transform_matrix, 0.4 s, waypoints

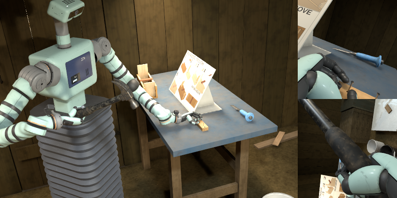R 321 -278 380, -3 95 32, 72 24 -65, 0, tips 33 56 80, 18 29 62, -2 29 60. L 569 354 26, 93 -2 -38, -8 -99 -13, 7, tips 15 -25 91, 15 -54 92, 5 -37 62. Base. Camera 1187 -1226 973, -46 78 -42, 88 48 -8
right matrix: 0.690 0.723 -0.030 0.321 -0.214 0.243 0.946 -0.278 0.691 -0.647 0.323 0.380; gripper: 0.000; thumb: 0.033 0.056 0.080; index: 0.018 0.029 0.062; middle: -0.002 0.029 0.060
left matrix: 0.370 -0.078 0.926 0.569 -0.149 -0.989 -0.024 0.354 0.917 -0.129 -0.377 0.026; gripper: 0.007; thumb: 0.015 -0.025 0.091; index: 0.015 -0.054 0.092; middle: 0.005 -0.037 0.062
base: 0.000 0.000 0.000

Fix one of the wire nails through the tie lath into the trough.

right matrix: 0.667 0.744 -0.041 0.320 -0.211 0.241 0.947 -0.278 0.715 -0.623 0.317 0.382; thumb: 0.030 0.062 0.075; index: 0.017 0.028 0.053; middle: -0.003 0.030 0.051
left matrix: 0.370 -0.077 0.926 0.568 -0.147 -0.989 -0.024 0.354 0.917 -0.128 -0.377 0.026; gripper: 0.000; thumb: 0.015 -0.030 0.091; index: 0.016 -0.049 0.092; middle: 0.006 -0.037 0.062
base: 0.000 0.000 -0.001
